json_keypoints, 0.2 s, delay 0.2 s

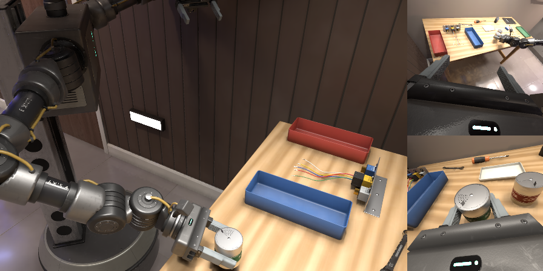R 417 -732 864, 83 -45 -34, -47 -88 0, 59. L 513 -61 1185, 18 -85 -50, -98 -22 2, 110. Camera 259 -1140 1448, 19 81 -55, 97 -23 0
{"right": {"points": [318.2, -678.1, 905.3, 436.1, -697.1, 864.5, 398.8, -766.2, 864.4]}, "left": {"points": [491.1, 40.8, 1244.4, 449.7, -75.3, 1185.9, 576.5, -46.6, 1183.6]}}

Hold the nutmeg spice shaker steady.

{"right": {"points": [318.4, -675.3, 907.6, 435.8, -694.3, 866.7, 401.1, -760.6, 866.6]}, "left": {"points": [491.2, 40.1, 1243.8, 449.4, -75.5, 1184.6, 576.3, -47.4, 1182.6]}}
